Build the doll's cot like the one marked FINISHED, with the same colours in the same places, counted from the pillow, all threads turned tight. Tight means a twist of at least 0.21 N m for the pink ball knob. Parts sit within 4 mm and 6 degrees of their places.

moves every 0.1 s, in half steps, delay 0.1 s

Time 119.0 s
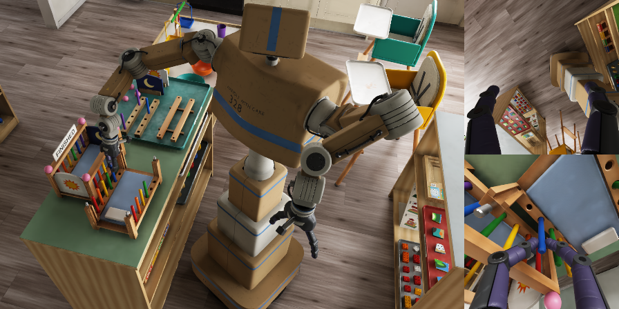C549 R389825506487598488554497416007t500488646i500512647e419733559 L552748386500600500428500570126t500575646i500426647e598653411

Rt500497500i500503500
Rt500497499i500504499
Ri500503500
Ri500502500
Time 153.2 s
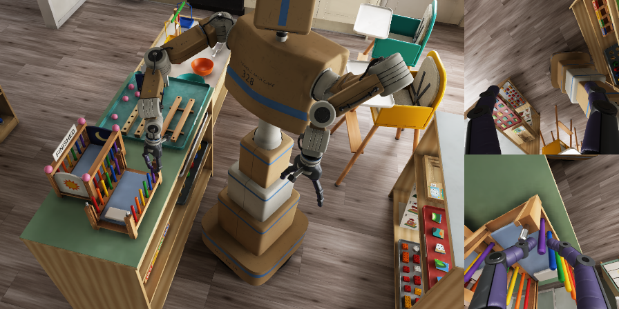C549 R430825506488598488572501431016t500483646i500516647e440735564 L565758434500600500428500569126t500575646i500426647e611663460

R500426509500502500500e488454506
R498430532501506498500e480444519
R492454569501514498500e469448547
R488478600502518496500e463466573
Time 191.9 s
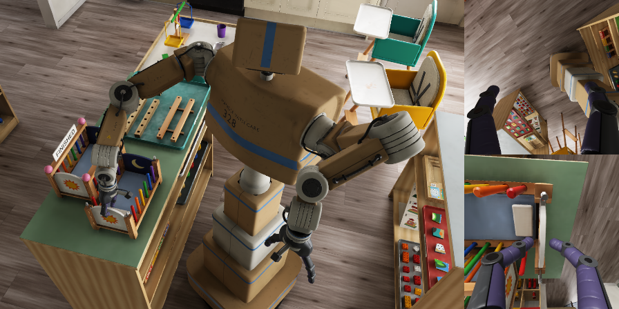C549 R399815451486599500475496403026t500478646i500521647e422721497 L547749368500600500428500569126t500575646i500426647e593653394

R514450551502486496500
R519480586502478496500t500499500
R524500609502472496500
R526506614502470496500e469490603
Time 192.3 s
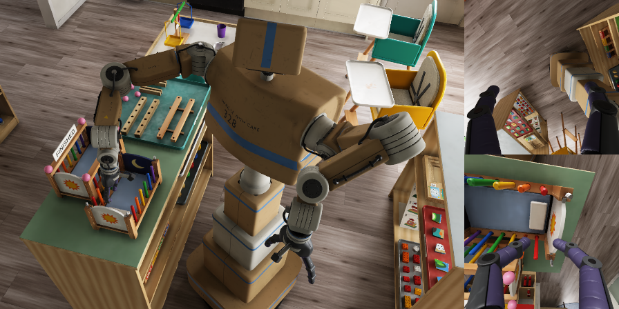C549 R402807463487599499486497401034t500475646i500525647e415713509 L548749368500600500428500569126t500575646i500426647e593653394

R528510618502468496500e477492604
R528512613502468496500e486498604
R529514611502468496500e494506606
R528516613502470496500e502508607
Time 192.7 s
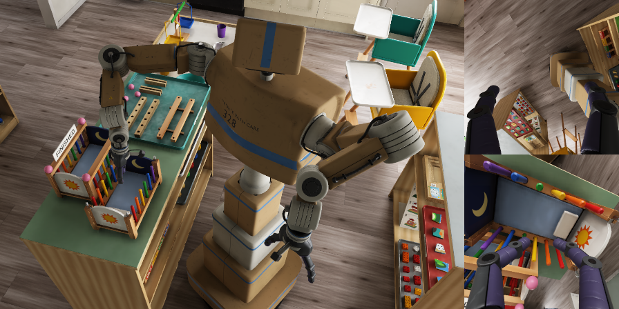C549 R407809487489599497509498400034t500474646i500525647e409711531 L547749369500600500428500569126t500575646i500426647e593654394

R528516613502470496500e511504603
R527516615502468496500
R528514613502468496500
R528516613504470497500
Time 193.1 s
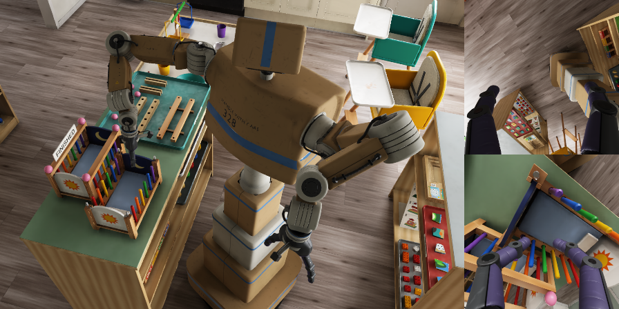C549 R413813510492600495531498405034t500474646i500525647e411712554 L547749369500600500428500569126t500575646i500426647e593653394

R528516609504470497500
R529518611504468497500
R528518613501468498500
R527516610501468498500
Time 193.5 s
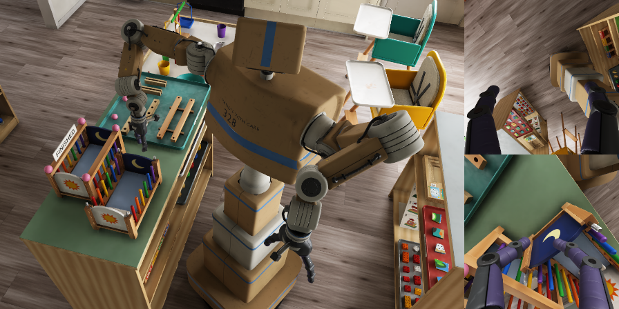C549 R418817532495600495550499414034t500474646i500525647e421714577 L547749369500600500428500569126t500575646i500426647e593653394

R528516613503468499500
R528518613503468499500
R528518613503468499500
R527518610503468499500
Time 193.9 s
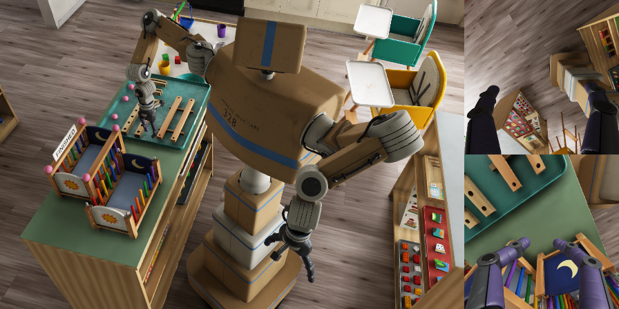C549 R423821556497600496568499427034t500474646i500525647e437713594 L547749369500600500428500569126t500575646i500426647e593653394

R528520609503468499500e556484536
R528522609503468499500e549486528
R527524610504468500500e539490521
R527524610504468500500e527492513
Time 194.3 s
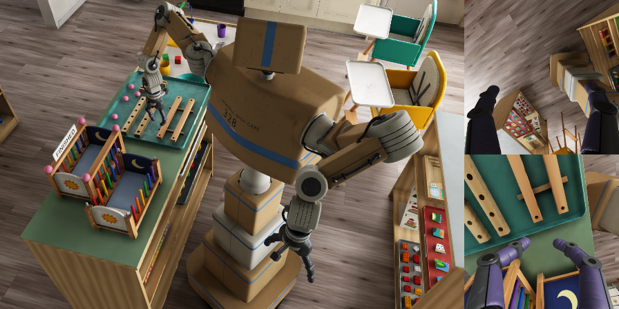C549 R428826578499600497582499443034t500474646i500525647e449709602 L547749369500600500428500569126t500575646i500426647e593654394

R528528609503468499500e518498509
R524528607504470502500e522510510 Le501502503
R519524586504476502500e562542523 Le500496500
R516524563502482501500e585566525
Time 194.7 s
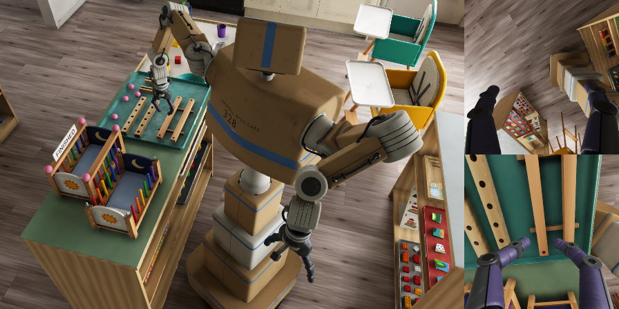C549 R433832600499600499593500462034t500474646i500525647e454709604 L547749369500600500428500569126t500575646i500426647e593654394

R520526547501486498500e573572515
R519526544503486499500e547558503
R512530539502488501500e539562497
R509534528502492501500e528562491
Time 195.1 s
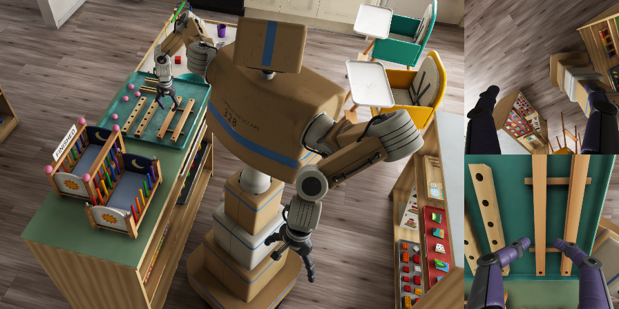C549 R436838611500600499596500472034t500474646i500525647e468722607 L547749369500600500428500569126t500575646i500426647e592653394

R506522516e517540493
Re504514497
R502498501502498501500
R501496498
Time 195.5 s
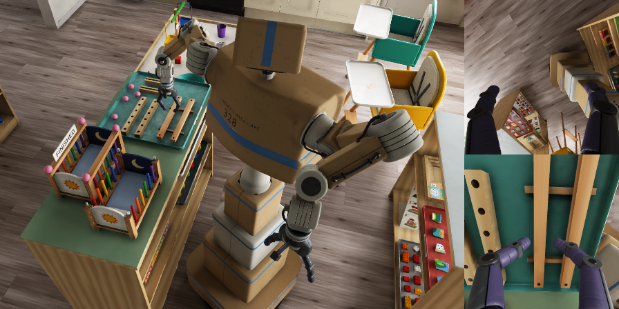C549 R437842614500600500597500474034t500474646i500525647e472731606 L547749369500600500428500569126t500575646i500426647e593653394

hold
R500500500t500502499i500498499
R497514501t500501500i500499500e502528492
R496530500e506552483
